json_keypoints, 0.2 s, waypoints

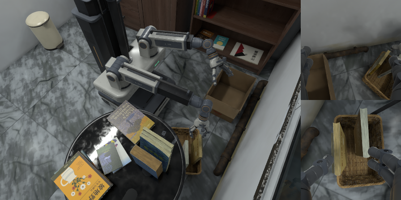R 678 -187 364, 12 -42 -90, -87 -48 11, 57, tips 0 -38 146, 12 36 146, -12 37 146. L 644 166 565, 73 -37 -57, -35 -92 16, 126, tips 0 75 145, 12 -74 147, -12 -74 147. Camera 739 -684 1593, -34 39 -86, 82 56 -7
{"right": {"points": [663.9, -137.0, 471.7, 711.9, -168.5, 359.4, 644.8, -205.8, 367.8], "thumb": [0.0, -37.9, 145.7], "index": [11.5, 36.3, 146.4], "middle": [-11.5, 36.6, 146.4]}, "left": {"points": [557.1, 211.1, 634.3, 618.7, 98.7, 576.8, 670.1, 233.5, 554.0], "thumb": [0.0, 75.2, 145.4], "index": [11.5, -74.1, 146.5], "middle": [-11.5, -74.1, 146.5]}}

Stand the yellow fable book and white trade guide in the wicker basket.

{"right": {"points": [655.7, -137.5, 484.3, 703.4, -169.1, 372.0, 636.1, -206.5, 380.6], "thumb": [0.0, -37.8, 145.8], "index": [11.5, 36.6, 146.4], "middle": [-11.5, 36.6, 146.5]}, "left": {"points": [557.0, 210.9, 634.5, 618.6, 98.6, 576.9, 670.1, 233.4, 554.2]}}
